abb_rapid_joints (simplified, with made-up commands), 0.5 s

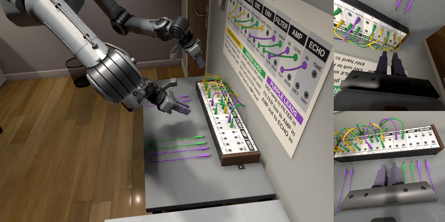R joints 55 43 -126 107 43 -56 -106, 447 -169 119, 78 8 -62, 11 -99 0, 16. L joints 25 10 -49 92 9 -89 55, 547 52 200, 46 13 -88, -27 96 0, 16. Torso joints 669. Base. Camera 333 -918 729, 4 78 -63, 99 -9 -5
T_ROB_R: MoveAbsJ [54.6,42.6,-125.9,106.8,43.4,-56.1,-106.4], v10, fine, tool0;
T_ROB_R: g_MoveTo 16.0;
T_ROB_L: MoveAbsJ [25.3,10.2,-49.4,92.4,8.7,-88.8,54.9], v10, fine, tool0;
T_ROB_L: g_MoveTo 16.3;
Set_torso [669.1];
Set_base [0.0,0.0,0.0];

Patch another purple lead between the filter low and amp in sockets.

T_ROB_R: MoveAbsJ [54.7,42.7,-125.9,106.9,43.4,-56.0,-106.4], v150, fine, tool0;
T_ROB_L: MoveAbsJ [25.3,10.1,-49.5,92.4,8.7,-88.8,55.0], v150, fine, tool0;
Set_base [-0.9,54.5,0.1];
